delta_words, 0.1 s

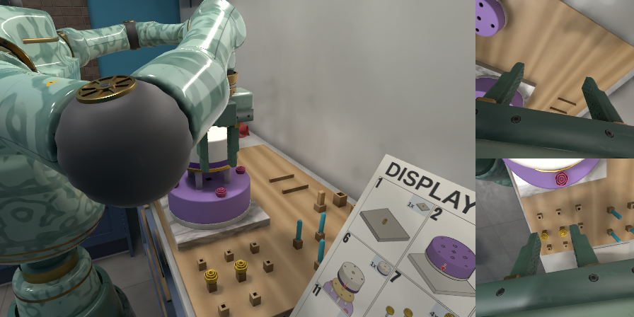R -35 222 490, -1 100 0, 91 0 41, 41. L -106 238 930, 11 98 -15, 79 1 62, 80. Base. Camera 431, 0 40 91, 100 1 0

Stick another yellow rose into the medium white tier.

R right 16 down 37 near 30 tipaway 0 L right 0 tipaway 0 B500500500
